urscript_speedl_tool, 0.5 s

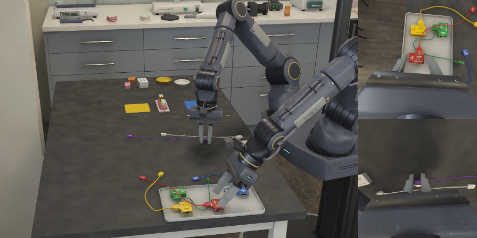R 101 783 1582, 0 100 1, -100 0 9, 18. L 121 756 1173, -57 82 -9, -15 1 99, 55. Camera 1616, 0 41 91, 100 -1 0

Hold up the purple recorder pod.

speedl(in_tool([0.000, 0.000, 0.000, 0.00, 0.00, 0.00]), a=5) # right
rq_move(255) # right
speedl(in_tool([-0.047, 0.148, -0.126, -0.04, -0.38, 0.31]), a=5) # left
rq_move(120) # left
